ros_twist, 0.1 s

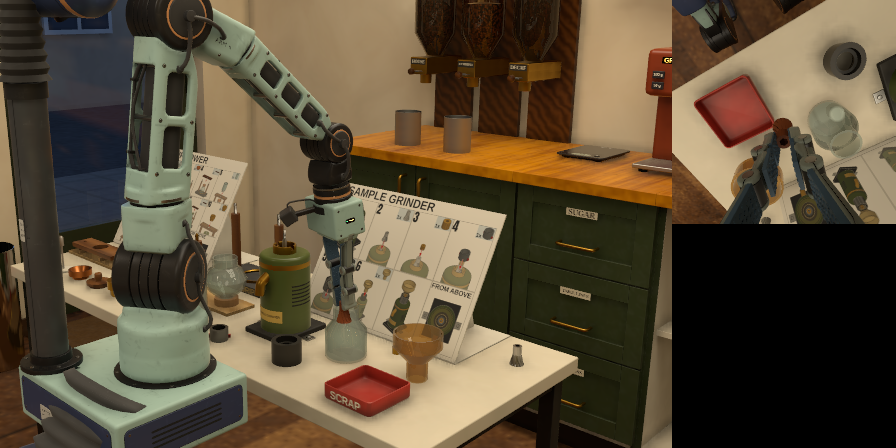R 390 -24 159, 13 -2 -99, 22 97 0, 14. Base. Camera -605 -959 656, 70 67 -26, 69 -72 0

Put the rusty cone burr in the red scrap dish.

twist: {linear: {x: -0.058, y: -0.179, z: -0.134}, angular: {x: 0.01, y: -0.05, z: -0.22}}
gripper: {position: 0.009}
cmd_vel: {linear: {x: 0.000, y: 0.000}, angular: {z: 0.00}}
